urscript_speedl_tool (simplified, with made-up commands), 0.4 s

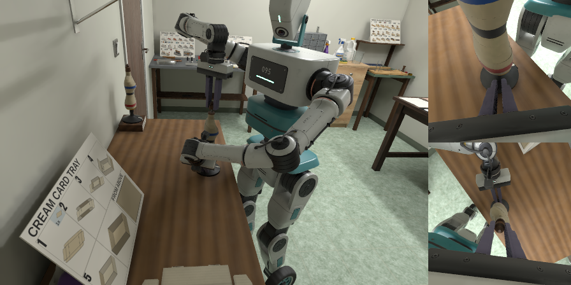R 17 366 959, 0 100 0, -82 0 58, 24. L 4 639 919, 18 74 65, 96 0 -27, 11. Base. Camera 667, 3 48 88, 100 -7 0

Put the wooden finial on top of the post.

right: speedl(in_tool([-0.001, 0.005, 0.000, 0.00, 0.00, 0.00]), a=5)
right: rq_move(255)
left: speedl(in_tool([0.000, 0.000, 0.000, 0.00, 0.01, 0.00]), a=5)
left: rq_move(235)
set_base([0.000, 0.000, 0.000])
